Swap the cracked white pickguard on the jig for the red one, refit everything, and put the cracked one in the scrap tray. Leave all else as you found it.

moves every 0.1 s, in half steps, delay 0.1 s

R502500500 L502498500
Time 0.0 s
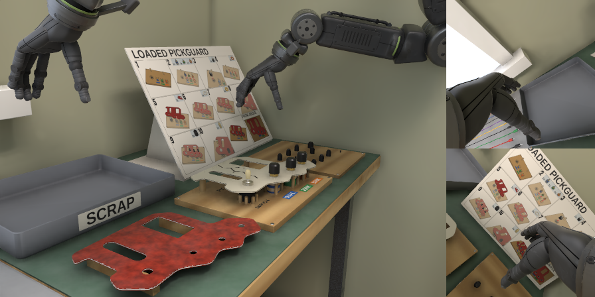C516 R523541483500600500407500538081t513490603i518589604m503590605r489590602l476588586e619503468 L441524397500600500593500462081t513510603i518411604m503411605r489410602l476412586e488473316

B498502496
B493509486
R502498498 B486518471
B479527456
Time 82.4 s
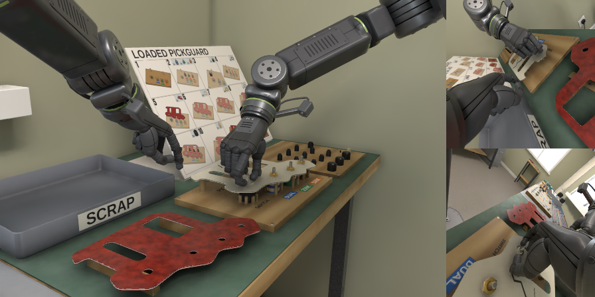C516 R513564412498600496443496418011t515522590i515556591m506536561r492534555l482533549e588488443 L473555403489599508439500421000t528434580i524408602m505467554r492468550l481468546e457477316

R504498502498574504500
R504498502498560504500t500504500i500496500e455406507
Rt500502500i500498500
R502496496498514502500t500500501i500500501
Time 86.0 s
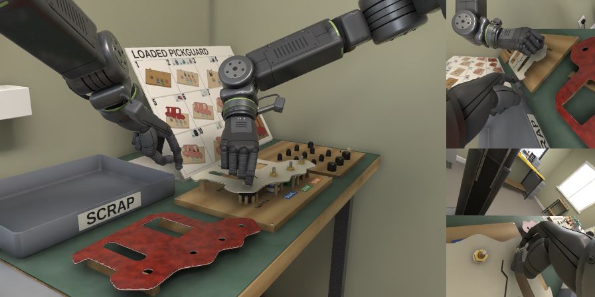C516 R513564412500600494501494400006t515526590i515552591m506537559r492534553l482533548e576491434 L473555402489599508439500421000t528434580i524408602m505467554r492468550l481468546e458477316

Rt499498500i499503500
Rt499497501i499504500
Rt499496500i499504500
Rt500497500m500500501
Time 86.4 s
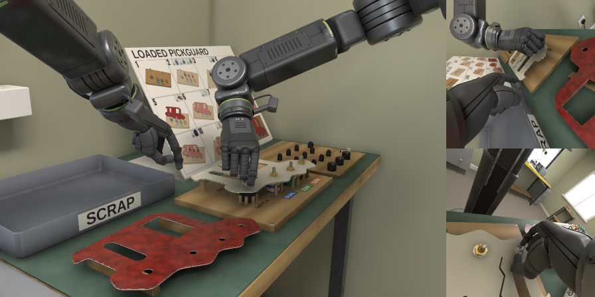C516 R512564412501600493512493401010t514524590i515555591m506537561r492534555l482533549e573491432 L473555402489599508438500421000t528434580i524408602m505467554r492468550l481468546e457477316

Rt500498500i500502501l500500501
R502498500500508500500t500500501i500500501
R502496500500544500500t500504499i500497499l501500500e535492530
R500496500502586500500t500501500i500499500
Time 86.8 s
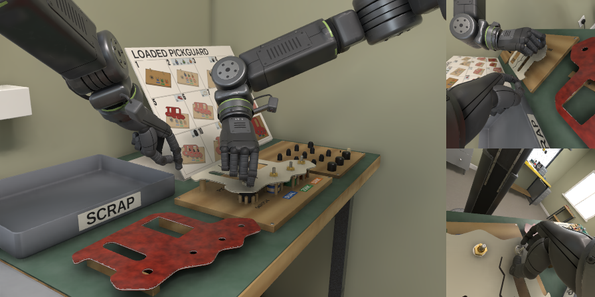C516 R512564412501600493510493401014t514521591i514558592m506537562r492534555l482533550e573491432 L473555402489599508439500421000t528434580i524408602m505467554r492468550l481468546e457477316

R504494498502620500500
R506494497500634502500e608476567
R509492495498622504500
R506494497496600504500
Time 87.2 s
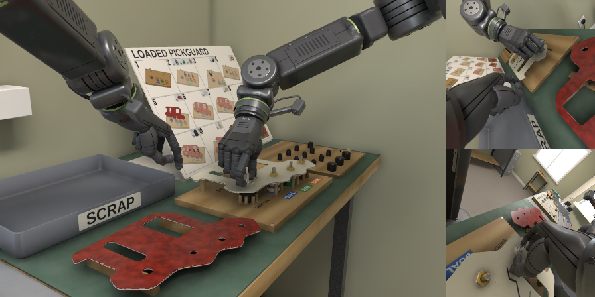C516 R512564412499600496462496408012t514522590i514557592m506537562r492534555l483533550e585489441 L473555403489599508439500421000t528434580i524408602m505467554r492468550l481468546e457477316

R504496498498580504500
R502498500498570504500l500500501e480426516
R504498500498558502500t501503500i501496500
Rt501504500i501495500
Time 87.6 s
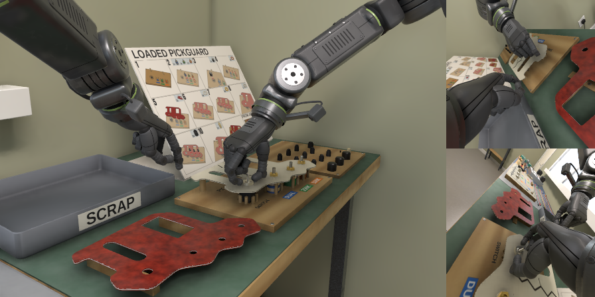C516 R512564412496600497422495437013t514522590i514557592m506537562r492534555l483533550e591481446 L473555402489599508439500421000t528434580i524408602m505467554r492468550l481468546e458477316

R504498498498512502500i500498500
R504498496498482500500t500502499i500498499l500500499
R503496494500458500500t500503498i500497498m500500498r499500498l500500498e553598495
R505494494498444500500m500500497l500500498
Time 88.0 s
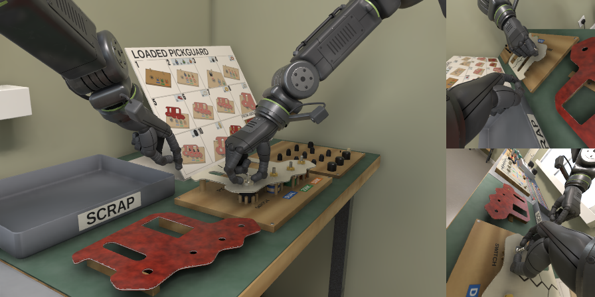C516 R512564412495600497416494446008t514524590i515553591m506537562r492534555l482533550e587474446 L473555402489599508439500421000t528434580i524408602m505467554r492468550l481468546e458477316

R505494494498434500500t500504499i500497499r500500498l500500498
R500496498498416500500t500504499i500498500m500500498r500501498l500500498
R498500500498390500500t500505499i500498500m500500498e435548451
R498502500498370502500t500500501i499502502m499500503r500500503l500500502e396528437
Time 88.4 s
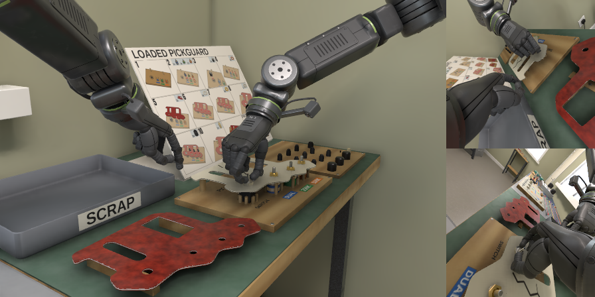C516 R513564412497600496441495419004t515526590i515550590m506537559r492534552l482533547e592487444 L473555403489599508439500421000t528434580i524408602m505467554r492468550l481468546e458477316

R498502496496360502500t500497501i499505502m500499503r500499503l500499502
R501500494496388502500t500493502i499509502m500499503
R501500494498432500500t499494500i498510502m500500502r500500501l500500501
R502500498500504500500t499497500i498510503e496496500
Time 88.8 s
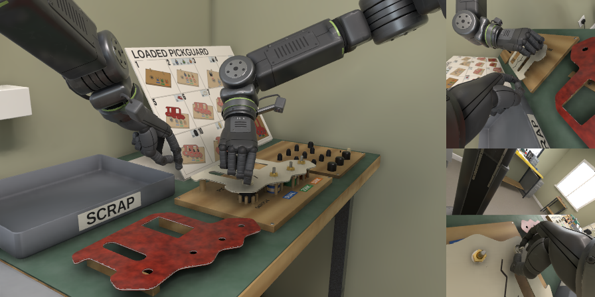C516 R512564412500600493503493400009t515523591i515554590m506536561r492533555l482532549e576491434 L473555402489599508439500421000t528434580i524408602m505467554r492468550l481468546e457477316

R504498500502566500500i500503501e556492542
R506494501502614500500t500501500i500498500
R508492497502634500500e609474572
R507492495500626502500e589468557
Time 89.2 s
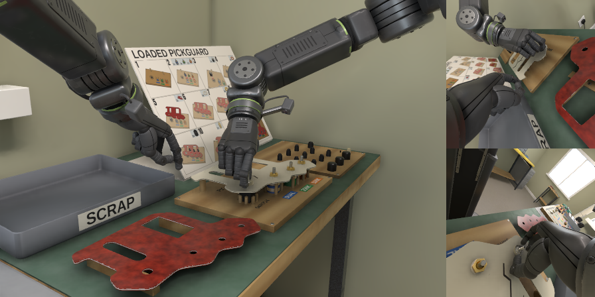C516 R512565412499600495474495404013t514521591i514558592m505536562r492534555l482533550e580490437 L473555402489599508438500421000t528434580i524408602m505467554r492468550l481468546e457477316

R504492496498602504500e556458542
R504494498496582504500e525452529
R504498500498568504500
R504500502498560502500t500501500i500497500e463416508
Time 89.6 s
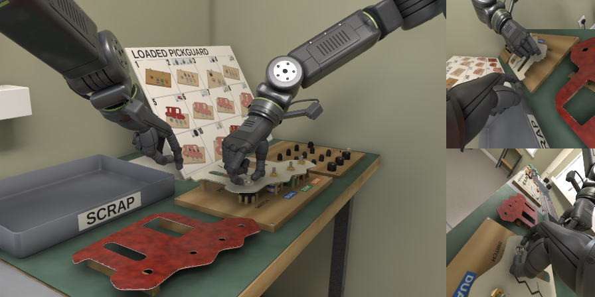C516 R512564412496600497427495432012t514522591i514557592m505536562r492534555l482533550e591484445 L473555402489599508439500421000t528434580i524408602m505467554r492468550l481468546e457477316

R504498500498544502500t501504500i501495500e464430502
R504498500498524502500
R504498496498494500500i500499500
R503496494500470500500t500501499i500497499m500500499
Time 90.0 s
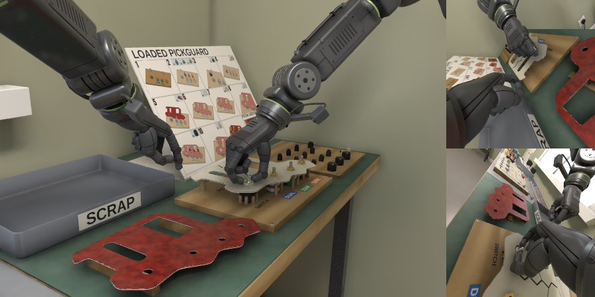C516 R512564413494600497414494449008t514525591i515553592m505536562r492534555l482533550e587473446 L473555402489599508439500421000t528434580i524408602m505467554r492468550l481468546e457477316

R503496492498452500500t500502498i501496498m500500498r500500498l501500498
R503494492498444500500i501496498m500500497
R503494492498436500500t500504499i500496499r500500498
R500498496498412500500t500505499i500496499m500500498r500500498l500501498
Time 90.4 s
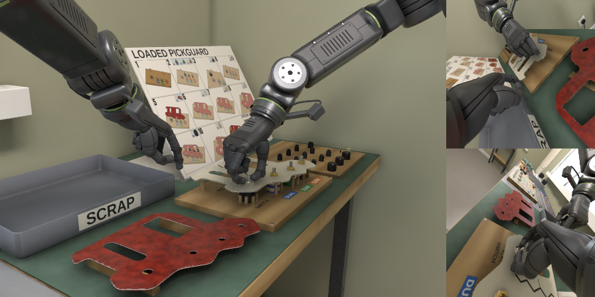C516 R512564412496600496427494431006t514525590i515551591m505536560r492534554l482533548e592483446 L473555403489599508439500421000t528434580i524408602m505467554r492468550l481468546e457477316

R500500500498388500500t501506498i501495498m500500498r500500498e429542450
R500502500498366502500t501507497i501494497m500500497r500500498l500500498e392526433
R500502498498364502500t501506498i501495498m500500498l500500499
R500500498498396502500t500502500i500498500m500500501r500500501
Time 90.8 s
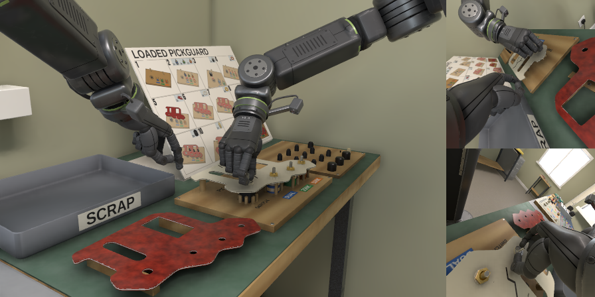C516 R512564412499600494476494403006t515525590i515551591m505536557r492534551l482533546e584490440 L473555402489599508439500421000t528434580i524408602m505467554r492468550l481468546e457477316

R500500498498446500500t499499500i500500501l500500501
R502500500500518500500t499498500i500501500e509494511
R502500502502578500500t499497500i500502500
R506496501502620500500t499497501i500503500
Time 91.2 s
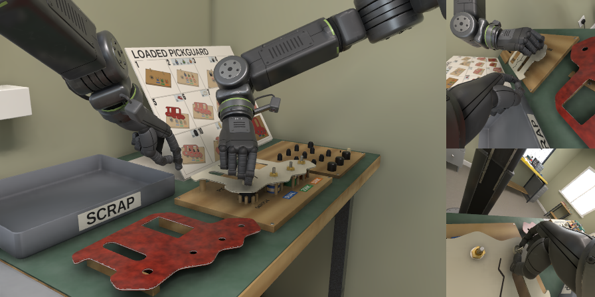C516 R512564412500600493501493400008t515524590i515552592m505536558r492534552l482533547e574491433 L473555402489599508438500421000t528434580i524408602m505467554r492468550l481468546e458477316

R508494497500636500500i499503500e605472569
R509492495498624502500t500499500e581460555
R506494497498604504500i499503500m500500502r500500501l500500501
R504496498498586504500i500502500m500500503r500500502
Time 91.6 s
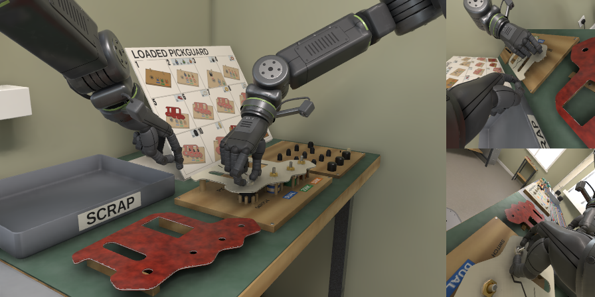C516 R512564412498600496446496416012t514521591i514555592m505536559r492534552l482533547e588487443 L473555403489599508438500421000t528434580i524408602m505467554r492468550l481468546e457477316

R502500498498574504500t500502500i500498500m500500503r500500503l500499503e459394510
R504498500498554504500i500499500
R506498501498530502500t501504499i501496499r500501500l501500501e458436496
R504496500498500500500t500500499i500499500r500500501l501500501e526530505
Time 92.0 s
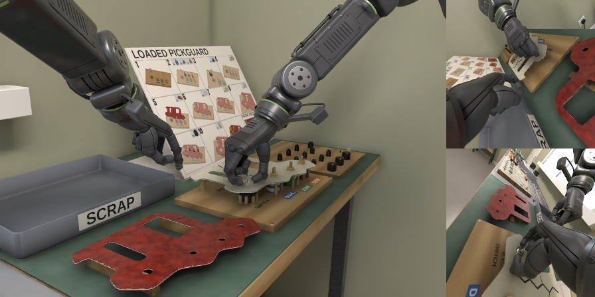C516 R512564412495600497416494446011t514522591i514555592m505536562r492534555l482532550e585473446 L473555403489599508439500421000t528434580i524408602m505467554r492468550l481468546e457477316

R504496498500472500500t500503499i500496499r500500499l500501500e560590506
R504496496500454500500t500504499i500496499m500500498r500500498l500500498
R506494497500444500500
R503494494498438500500t501504499i501497499m500500498r500500498l500500498
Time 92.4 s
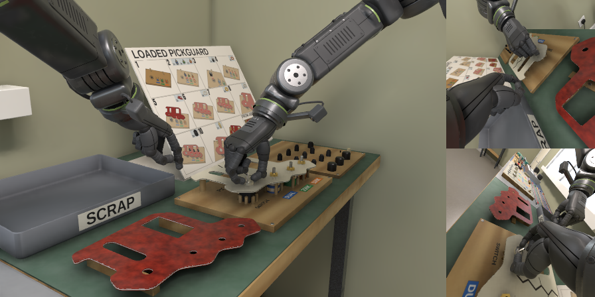C516 R512564412495600497420494441007t514524590i515552591m505536561r492534554l482533549e590479446 L473555403489599508438500421000t528434580i524408602m505467554r492468550l481468546e457477316

R500498498498416500500t501504499i501496499m500500498r500500498l500501498
R498500502498390500500t501505498i501495498m500500498r500500498e435546451
R498502500498368502500t500507498m500500498r500500498l500501498
R500502498496362502500t500506498m500500498
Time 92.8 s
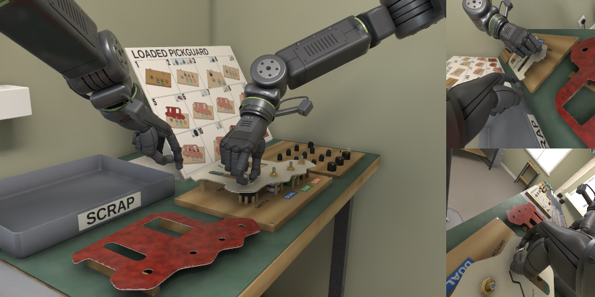C516 R512564412498600495457495410006t515525590i515551591m505536558r492534552l482534546e589488442 L473555402489599508439500421000t528434580i524408602m505467554r492468550l481468546e457477316

R500500498496394502500t499502499i500498499m500500501r500501500l500499500
R500500498498440500500t500499500i500499500r500500501l500500501
R500500500500510500500t500498500i500501500l500500501e502496504
R500500500502572498500t499497500i500502500e560494542
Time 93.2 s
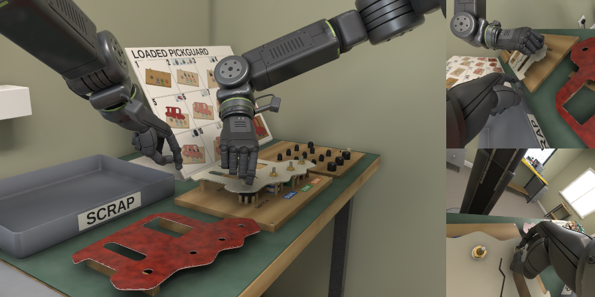C516 R512564412500600493508493401006t516525590i515551591m505536559r492534551l482534546e574491433 L473555402489599508439500421000t528434580i524408602m505467554r492468550l481468546e458477316

R504496500502616500500t499496501i500503500
R508494497502636500500t500498500i500503500e607476569
R509492495500624502500i500503500m500500501r500500502l500500501e587462557
R507492495498602504500t499501500i499503500m500500502e554454542
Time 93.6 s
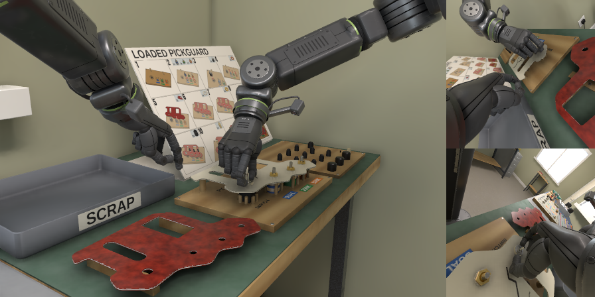C516 R512564412498600496455496411011t515521590i515555591m505536559r492534552l482534547e585490440 L473555403489599508438500421000t528434580i524408602m505467554r492468550l481468546e457477316

R504496498498582504500m500500503r500500503l501499503e521446528
R502498500498572504500t499500500
R504500502498560504500t500504500i500496500e457404508
Rt500502500i500498500
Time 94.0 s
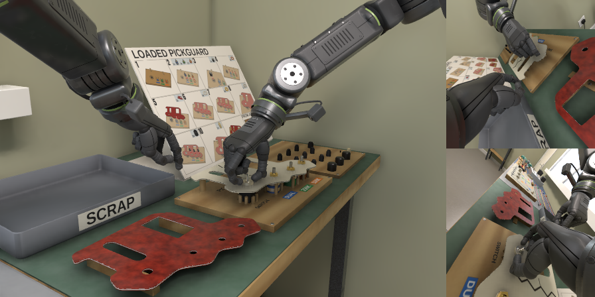C516 R512564412495600498420495440012t514522590i514557591m505536562r492534555l482533549e591481446 L473555402489599508439500421000t528434580i524408602m505467554r492468550l481468546e457477316

R504496498498512502500t500501500i500499500
R503496494498482500500i500499500
R503496494498458498500t501503499i501496499m500500499r500500499l500500499
R505496492498444500500t501506498i501494498m500500497r500500497l500500498
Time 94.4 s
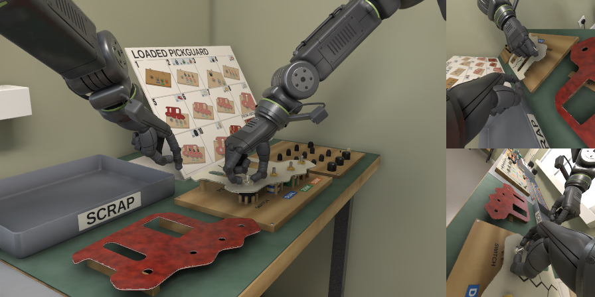C516 R512564412495600498416494446009t514523591i515554591m505536562r492534555l482533550e587474446 L473555402489599508439500421000t528434580i524408602m505467554r492468550l481468546e457477316

R505494492498434500500t500503499i500497499
R502496496498414500500t500504499i500498500m500500498l500500498
R498500500498390500500i500497499m500500498r500501498
R498500500498370500500t501505498i501495498l500501498e400532433
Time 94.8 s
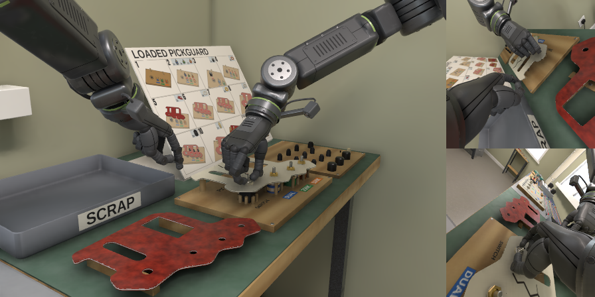C516 R512564412497600496442495419006t515525590i515552591m505536559r492534552l482533547e591487444 L473555403489599508439500421000t528434580i524408602m505467554r492468550l481468546e457477316

R500500498496360502500t500505498m500500498
R500500498496388502500t499502499i500498499m500500501r500499500l501500500
R500500498498434502500t499500500i500501500r500499501l500499501
R500500498500504500500t499499500e496496500
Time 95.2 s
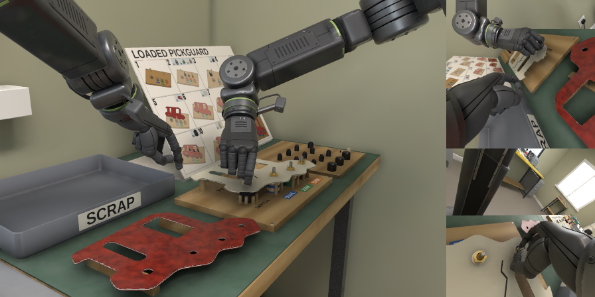C516 R512564412500600493504493400006t515525590i515552591m505536558r492534551l483533546e576491434 L473555402489599508439500421000t528434580i524408602m505467554r492468550l481468546e458477316

R502498500502566500500t499498500i499502500e556490544
R504496500502612498500t499497500i499503500
R506494497502634500500
R509492495500626502500i500503500m500500501r500500501l500500501e589466557
